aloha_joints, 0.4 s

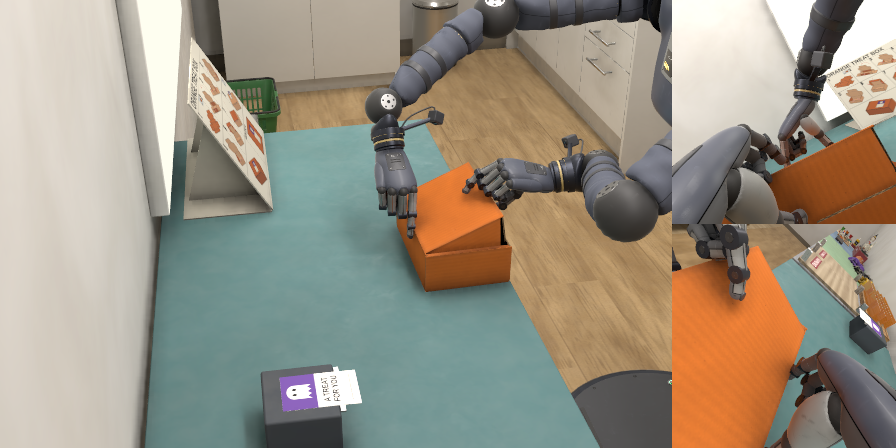R joints 85 10 -118 47 -31 54 97, 618 -20 71, 1 0 -100, -10 100 0, 68, tips 15 -12 123, 15 98 126, 6 43 74, -10 40 66, -22 39 60. L joints 60 23 -112 119 -30 -97 115, 472 2 118, 67 -19 -71, -73 -7 -68, 36, tips 15 -12 124, 15 -82 125, 6 -43 73, -10 -40 66, -22 -39 59. Torso joints 746. Base. Camera 842 1507 952, -5 -87 -50, -100 8 -4
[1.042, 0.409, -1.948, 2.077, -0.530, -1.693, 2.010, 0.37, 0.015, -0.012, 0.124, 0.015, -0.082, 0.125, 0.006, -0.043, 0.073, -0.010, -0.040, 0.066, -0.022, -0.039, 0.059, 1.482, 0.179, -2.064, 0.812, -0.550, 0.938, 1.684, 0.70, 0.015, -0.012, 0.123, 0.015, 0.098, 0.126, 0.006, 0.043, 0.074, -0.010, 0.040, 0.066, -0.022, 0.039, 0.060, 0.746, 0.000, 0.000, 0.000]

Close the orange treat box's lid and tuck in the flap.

[1.082, 0.453, -1.808, 2.133, -0.180, -1.587, 1.964, 0.37, 0.015, -0.013, 0.124, 0.015, -0.083, 0.125, 0.006, -0.045, 0.080, -0.010, -0.040, 0.066, -0.021, -0.039, 0.059, 1.483, 0.183, -2.066, 0.828, -0.553, 0.944, 1.678, 0.66, 0.019, -0.010, 0.124, 0.020, 0.093, 0.127, 0.006, 0.043, 0.074, -0.010, 0.040, 0.066, -0.021, 0.039, 0.059, 0.745, 0.000, 0.000, 0.000]
